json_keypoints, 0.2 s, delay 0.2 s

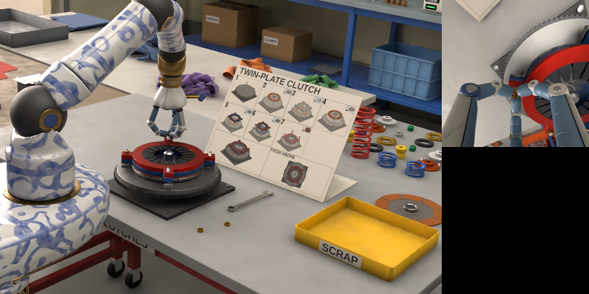R 578 142 110, -1 0 -100, -90 -43 1, 8, tips 0 -13 131, 10 5 133, -10 7 131. Base. Camera -721 -1141 822, 71 60 -37, 66 -75 6
{"arm": {"points": [579.0, 141.5, 230.1, 591.0, 147.8, 110.0, 565.3, 135.4, 110.2], "thumb": [0.0, -12.9, 131.2], "index": [10.5, 5.3, 132.6], "middle": [-9.9, 6.9, 131.4]}, "base": [0.0, 0.0, 0.000]}

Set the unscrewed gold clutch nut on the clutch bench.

{"arm": {"points": [577.5, 131.8, 249.1, 586.0, 135.4, 129.1, 567.2, 128.5, 129.2], "thumb": [0.0, -9.3, 129.1], "index": [3.6, 3.3, 128.3], "middle": [-3.6, 2.1, 127.0]}, "base": [-0.1, 0.0, 0.000]}
